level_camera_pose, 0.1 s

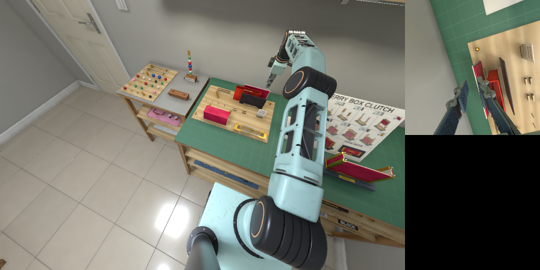R 414 547 713, 11 96 25, -37 27 -89, 23. Base. Camera 720, 0 85 52, 100 0 0
R603637428511596525463527411023 B500500500

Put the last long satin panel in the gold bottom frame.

R603642428511596525463527411023
